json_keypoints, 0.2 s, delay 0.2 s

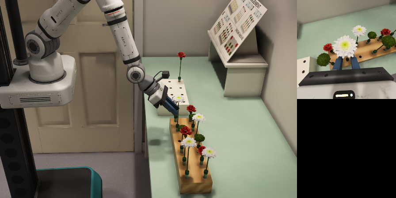R 594 -276 958, 70 -19 -69, -26 -97 0, 24. Base. Camera 346 -1439 1750, 10 84 -53, 99 -11 2
{"arm": {"points": [510.4, -253.3, 1041.4, 599.9, -254.8, 958.5, 588.4, -297.3, 958.5]}, "base": [0.0, 0.0, 0.000]}

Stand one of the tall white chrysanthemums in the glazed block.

{"arm": {"points": [521.4, -256.1, 1029.9, 611.0, -257.7, 947.1, 599.4, -300.2, 947.1]}, "base": [-0.1, 0.0, 0.000]}
